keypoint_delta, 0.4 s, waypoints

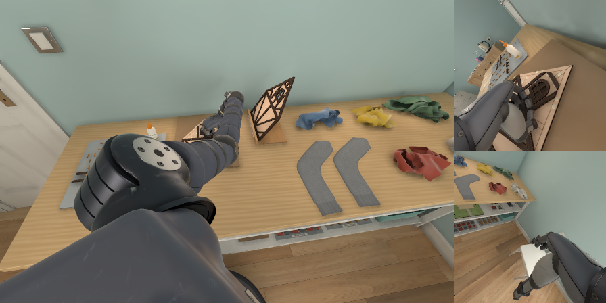R 505 245 -317, 0 100 0, 82 0 58, 96, tips 15 -12 123, 21 106 124, 4 106 125, -13 107 122, -28 104 102. L -77 641 634, -3 99 -12, 99 5 14, 0, tips 18 -35 106, 19 -55 108, 7 -44 68, -10 -41 61, -22 -40 55. Base. Head 55 50. Camera 654, 0 77 64, 100 0 0

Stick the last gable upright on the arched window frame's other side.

R500500501 L500501500505500500495500499t500504501i500496500m500500500r500500500l500500500 B500500500 E495499
